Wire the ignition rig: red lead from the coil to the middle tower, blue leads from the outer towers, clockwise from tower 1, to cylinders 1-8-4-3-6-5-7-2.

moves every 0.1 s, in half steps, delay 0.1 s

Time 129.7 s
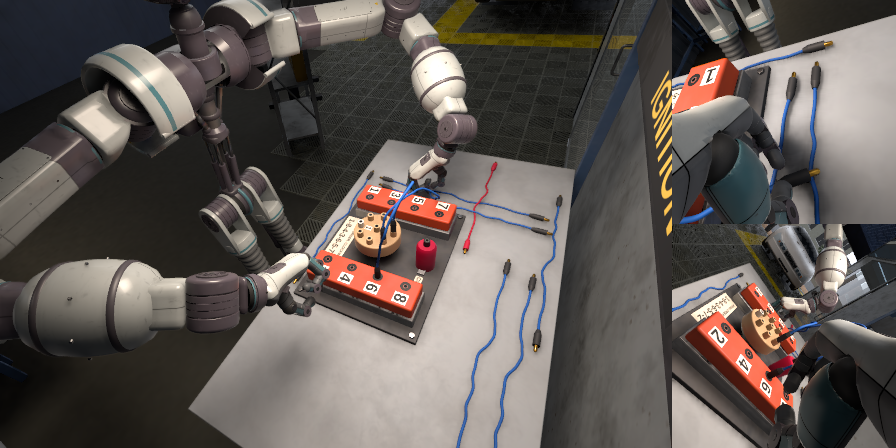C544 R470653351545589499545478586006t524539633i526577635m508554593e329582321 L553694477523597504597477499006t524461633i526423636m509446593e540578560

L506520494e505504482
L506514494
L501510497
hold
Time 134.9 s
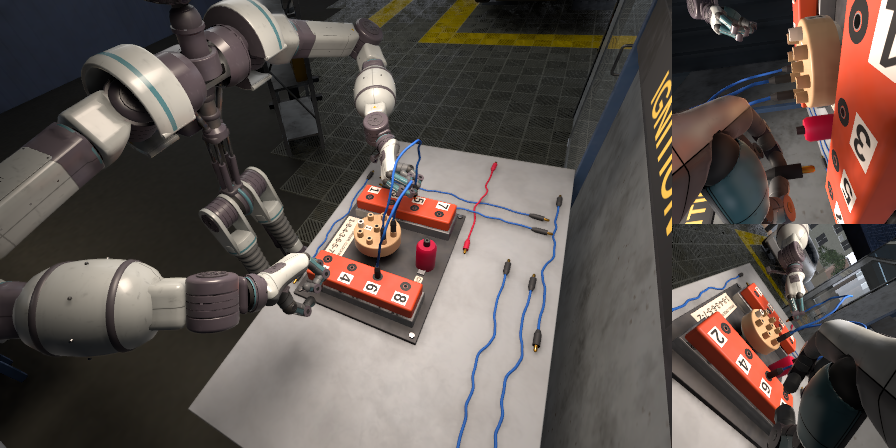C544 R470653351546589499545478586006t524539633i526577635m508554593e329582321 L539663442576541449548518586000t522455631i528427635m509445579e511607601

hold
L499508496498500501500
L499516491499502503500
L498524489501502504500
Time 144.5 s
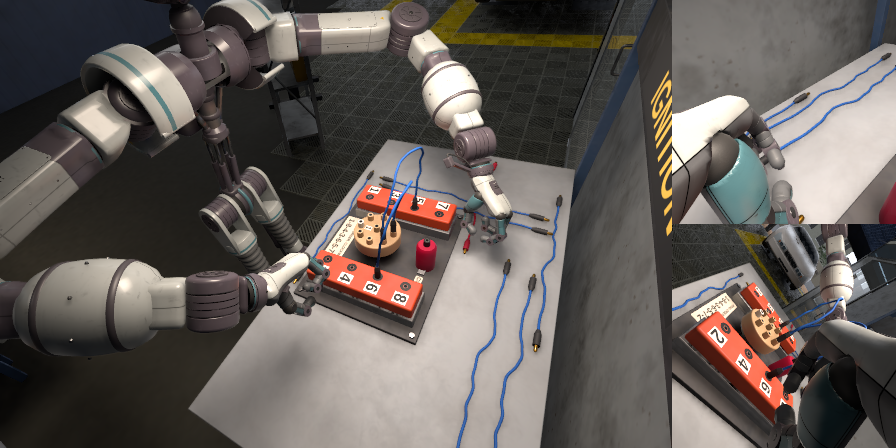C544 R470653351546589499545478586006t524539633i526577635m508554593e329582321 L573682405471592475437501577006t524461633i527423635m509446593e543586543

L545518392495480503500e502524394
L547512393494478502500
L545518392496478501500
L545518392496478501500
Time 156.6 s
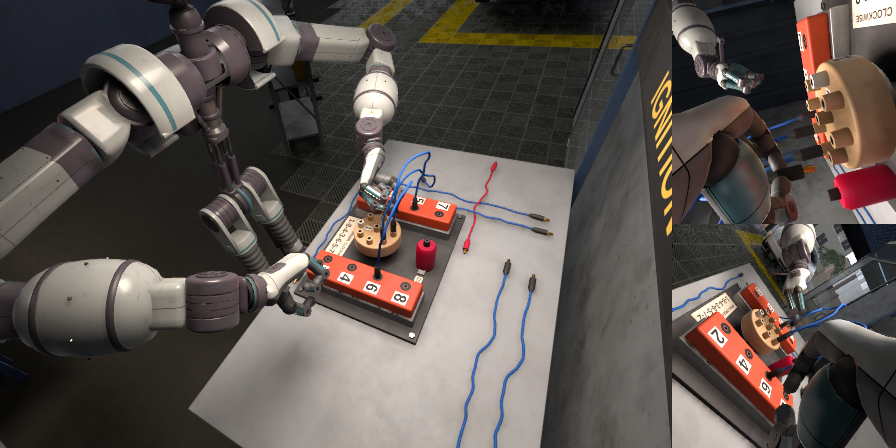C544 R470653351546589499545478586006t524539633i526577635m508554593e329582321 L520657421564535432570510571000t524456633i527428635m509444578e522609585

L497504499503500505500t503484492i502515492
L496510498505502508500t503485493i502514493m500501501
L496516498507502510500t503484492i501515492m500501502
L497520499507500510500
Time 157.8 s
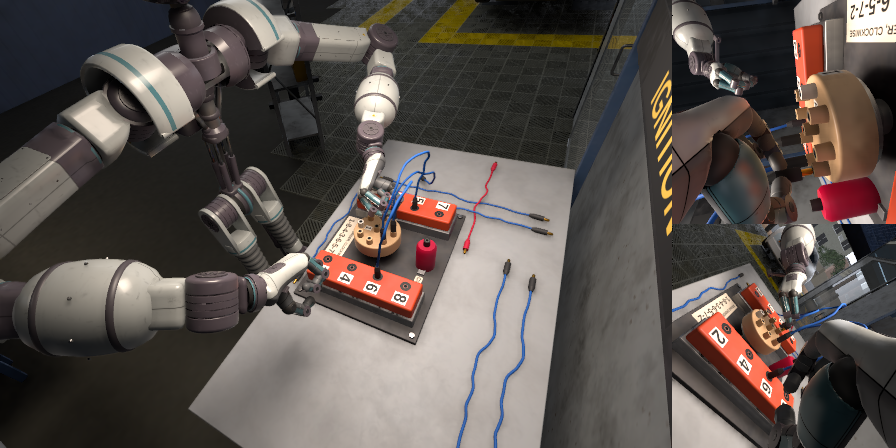C544 R470653351545589499545478586006t524539633i526577635m508554593e329583321 L518663421561543433569512571000t524456633i527428636m509444578e524608583

Lt506470481i506528480
L500502500
L500494500
L502484499
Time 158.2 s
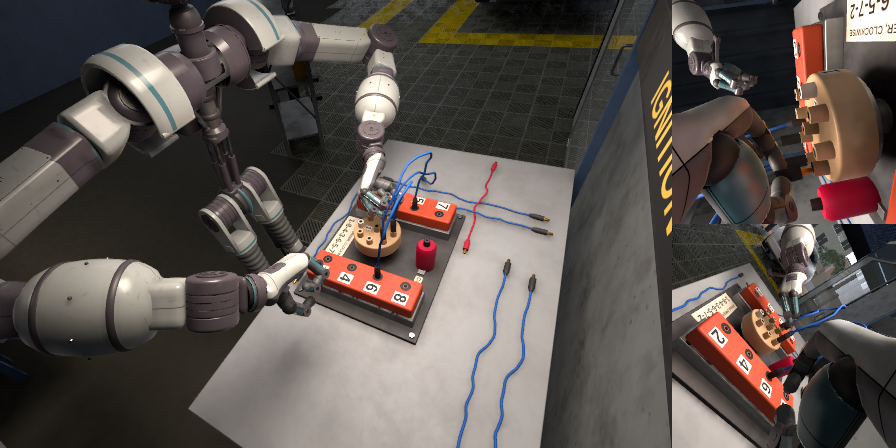C544 R470653351546589499545478586006t524539633i526577635m508554593e329583321 L519663421561543433569512571000t524456633i527428636m509444578e524608583

L502476499t506473482i506527481
L500478500t505476485i505524484m500500498
L498488501t505479488i504521487m500499497
Lt503483491i503517490
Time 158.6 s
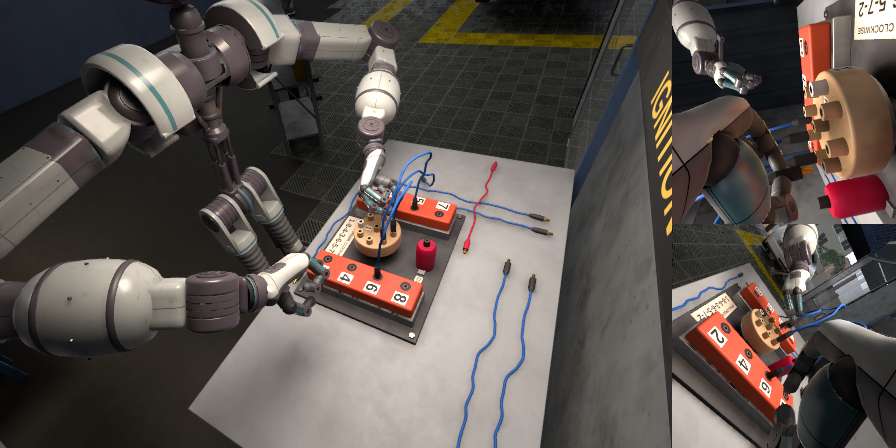C544 R470653351546589499545478586006t524539633i526577635m508554593e329582321 L519659421561543433569512571000t525456633i527428636m509444577e525605583

Lt503486493i503514492m500499500
Li500515491m500501502
Lt504485492i494515490
hold
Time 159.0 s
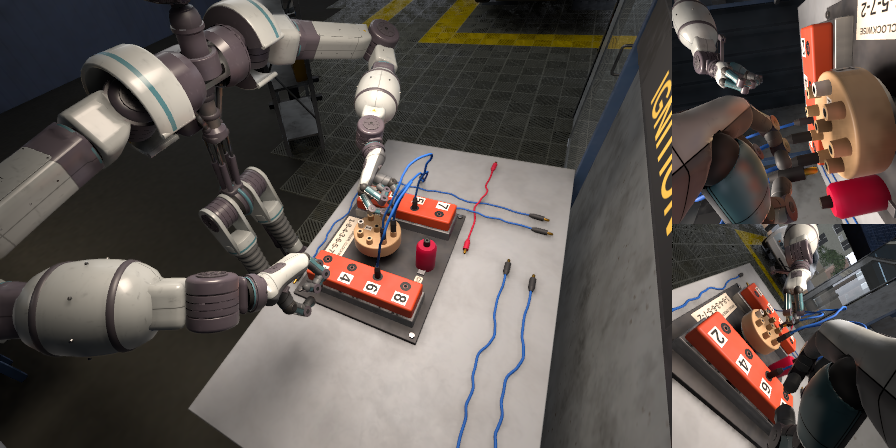C544 R470653351546589499545478586006t524539633i526577635m508554593e329582321 L519658421561543433569512571000t524456634i531428637m509443576e525605583

Li500515491m500500501
hold
hold
hold
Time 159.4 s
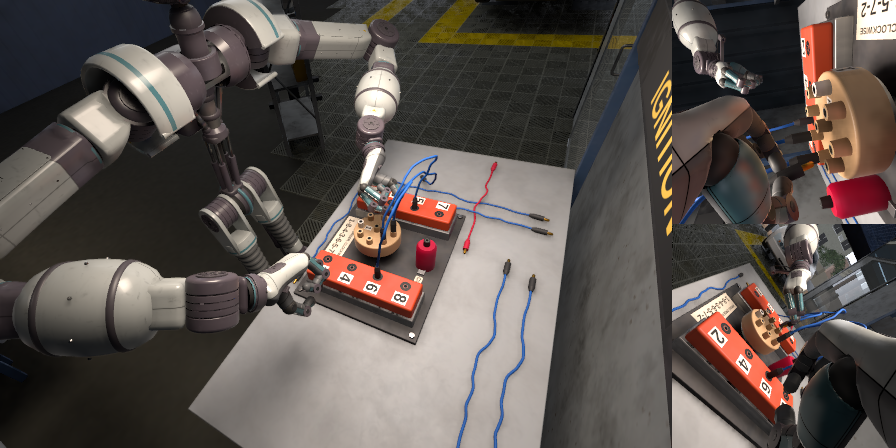C544 R470653351546589499545478586006t524539633i526577635m508554593e329582321 L519658421561543433569512571000t525456634i527428636m509444578e525605583

hold
hold
hold
hold
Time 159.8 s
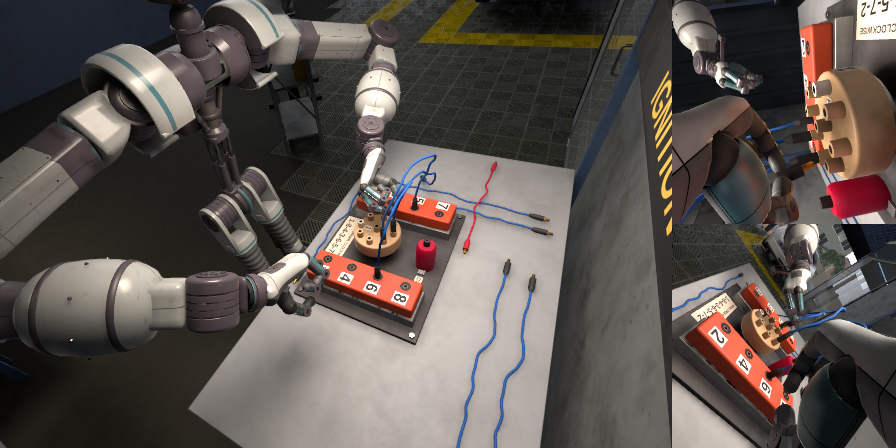C544 R470653351546589499545478586006t524539633i526577635m508554593e329582321 L519658421561543433569512571000t525456634i527428636m509444578e525605583

hold
L496492505509498506500
L493482512517496511500
L491472515523492516500t503484491i503515491e532412479
L488472518529488522500t504481489i504518489e530416476
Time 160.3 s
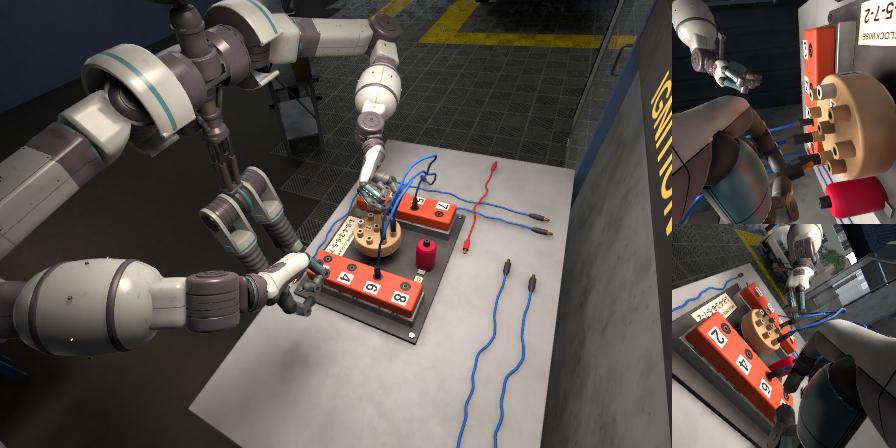C544 R470653351546589499545478586006t524539633i526577635m508554593e329582321 L518657423561548437568510573000t525456634i527428636m509444578e528598582

L486470519532488524500t504478487i505521487e526418474
L486470519532488524500t504475485i505523484e525414469
L484468520531486525500t505472483i506526482e523410469
L487470520529486526500t506470480i507528479e519410466
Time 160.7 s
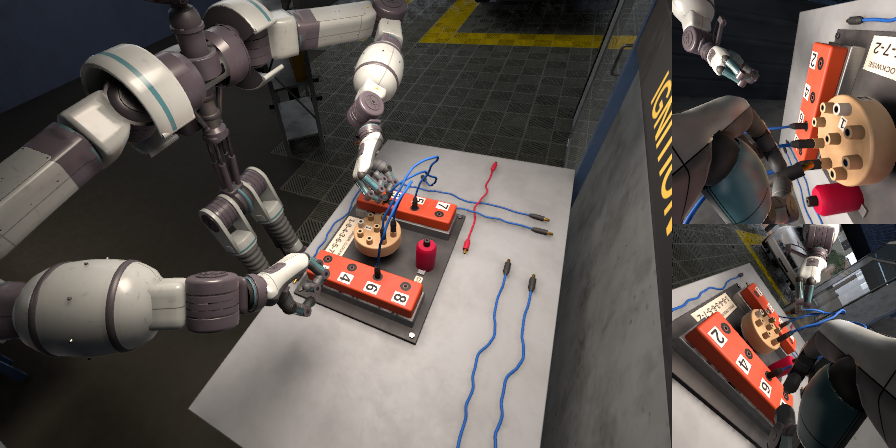C544 R470653351546589499545478586006t524539633i526577635m508554593e329582321 L515652427556568453561505579000t525456634i527428636m509444578e533582577

L489468519529486526500e514414470
L487470520528484529500e509420470
L489466524527484530500
L493464533522484531500
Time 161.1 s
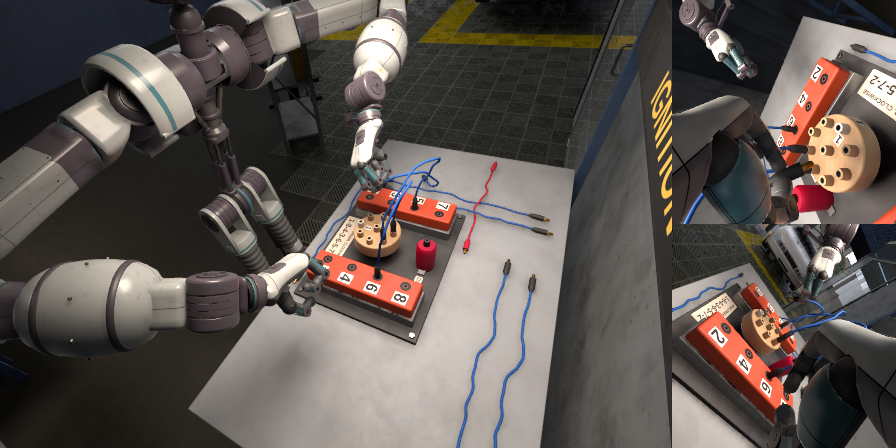C544 R470653351546589499545478586006t524539633i526577635m508554593e329582321 L512647433545585474552499586000t525456634i527428636m509444578e535565572

L496460545518482531500
L499456558516480532500
L502452570512480533500
L506448579506482534500
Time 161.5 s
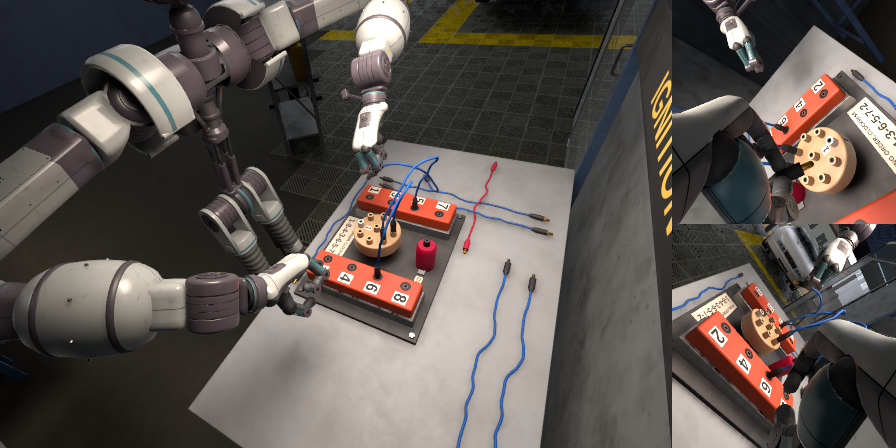C544 R470653351546589499545477586006t524539633i526577635m508554593e329582321 L510639442528596491541497591000t525456634i527428636m509444578e532555577

L508444590503482534500
L511442598501480535500
L513440601497480533500e409534616
L514440603496482531500
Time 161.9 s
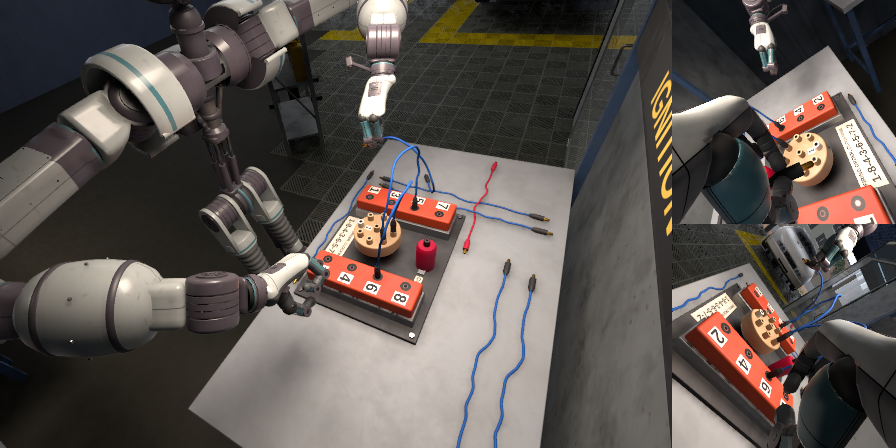C544 R470653351546589499545477586006t524539633i526577635m508554593e329582321 L511628460505600495529503596000t525456634i527428636m509444578e518558599

L514440603495480525500
L515442604495478518500
L515440604494478509500
L518440601494476499500
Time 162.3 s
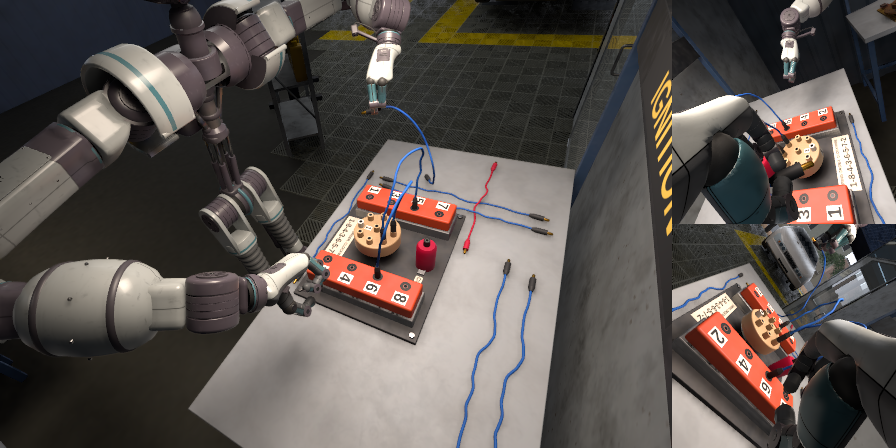C544 R470653351546589499545477586006t524539633i526577635m508554593e329582321 L513615481489599490513512598000t525456634i527428636m509444578e496569621

L521438591496474491500
L529434581497472485500e418556539
L540430565498472482500e443544523
L548430548500474481500e472528511
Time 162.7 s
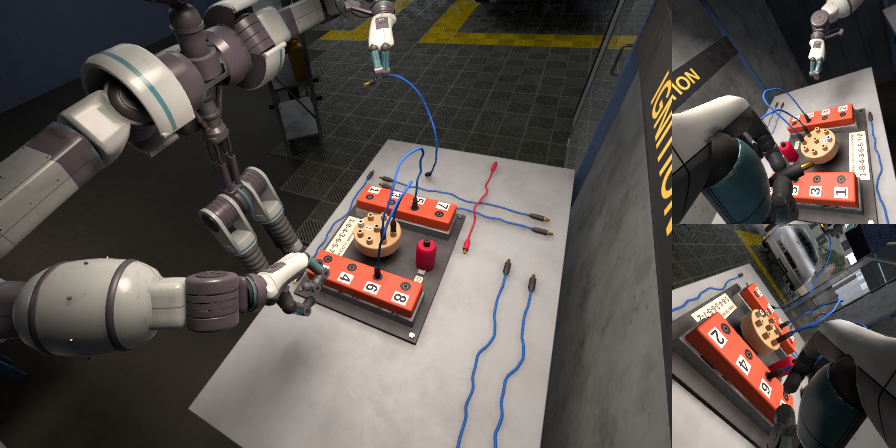C544 R470653351546589499545477586006t524539633i526577635m508554593e329582321 L517602500496599484496516599000t525456634i527428636m509444578e475581633

L556432523501476483500
L562438503500478486500
L567448475502480489500
L570456454502482492500
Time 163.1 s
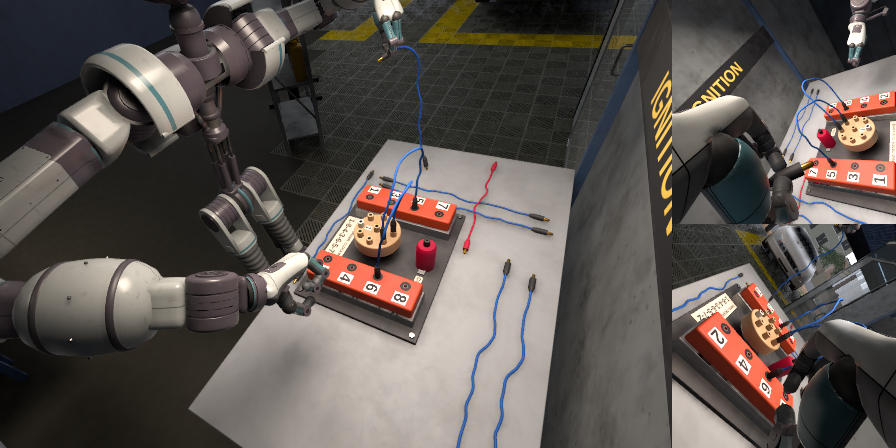C544 R470653351546589499545478586006t524539633i526577635m508554593e329583321 L529589506511598484481518597000t525456634i527428636m509444578e474582633

L571468437501484494500
L571482425501484497500
L569494415499486498500
L568502406500486500500
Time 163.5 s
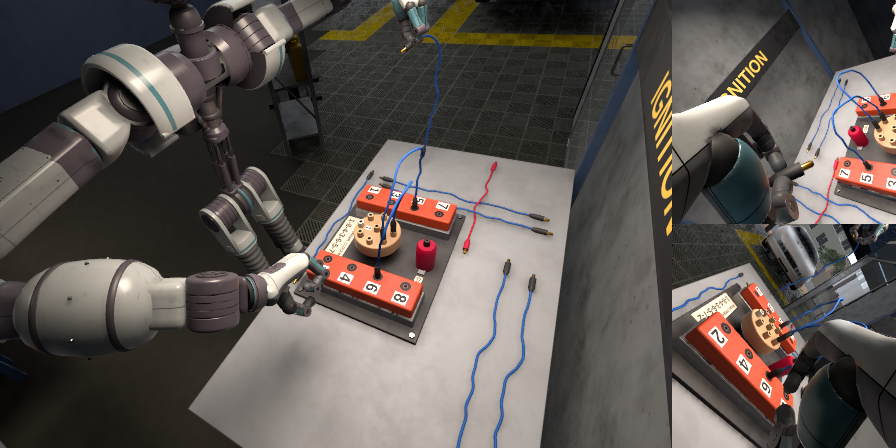C544 R470653351545589499545478586006t524539633i526577635m508554593e329583321 L544582495515598487470518594000t525456634i527428636m509444578e489570626

L568504403499486503500e581436433
L567506402499486503500
L567506402498486501500
L564510401498488501500
